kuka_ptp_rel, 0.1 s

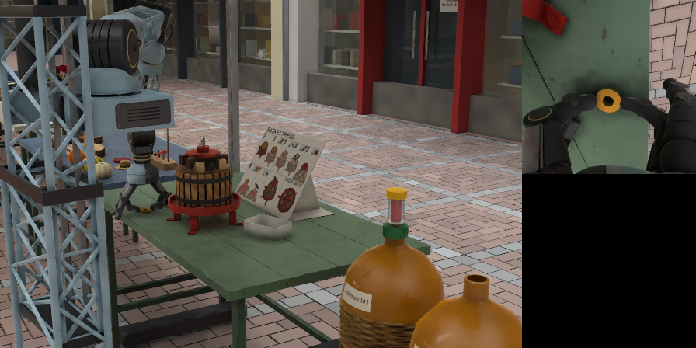R joints -49 79 15 76 -32 29 -81, 447 628 13, 0 -1 -100, -95 32 0, 36, tips 0 -31 158, 30 99 174, 0 28 159, -30 99 175. Torso joints 701. Camera -624 -1579 707, 57 79 -23, 81 -58 -1

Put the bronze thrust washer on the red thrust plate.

PTP_REL {A1 0.12, A2 -0.82, A3 0.16, A4 0.59, A5 0.06, A6 0.28, A7 0.01}
GRIP(21.1)
